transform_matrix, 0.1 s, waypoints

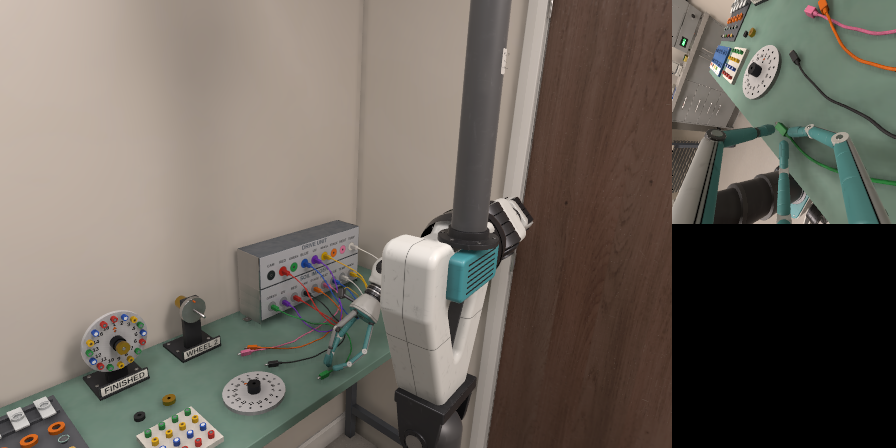R 363 -155 28, 8 74 -67, -7 -66 -74, 19, tips 0 -22 199, 11 7 200, -11 6 199. Base. Camera -272 614 716, 61 -74 -29, -77 -64 2
matrix: 0.994 -0.073 0.084 0.363 -0.111 -0.664 0.740 -0.155 0.002 -0.744 -0.668 0.028; gripper: 0.019; thumb: 0.000 -0.022 0.199; index: 0.011 0.007 0.200; middle: -0.011 0.006 0.199
base: 0.000 0.000 0.000

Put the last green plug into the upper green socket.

matrix: 0.994 -0.073 0.084 0.364 -0.112 -0.664 0.739 -0.145 0.002 -0.744 -0.668 0.014; middle: -0.011 0.006 0.200
